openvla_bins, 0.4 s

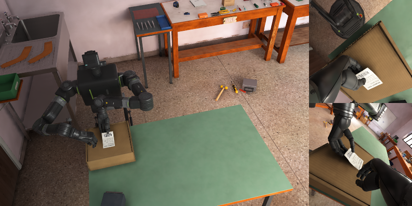R -402 259 1750, 15 71 69, 97 -24 4, 4, tips 15 37 125, 21 56 125, 4 56 125, -13 57 121, -28 59 109. L -313 199 1835, 19 94 -29, 10 -31 -95, 15, tips 15 -32 124, 21 -62 126, 4 -62 125, -13 -63 122, -28 -64 109. Base. Camera 1499, -8 -73 -68

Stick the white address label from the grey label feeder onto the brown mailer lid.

128 128 128 128 128 128 12 128 128 128 128 128 128 128 128 128 128 128 128 128 128 128 128 127 126 128 128 128 88 129 137 129 128 119 128 128 118 127 128 119 128 128 120 128 128 128 128
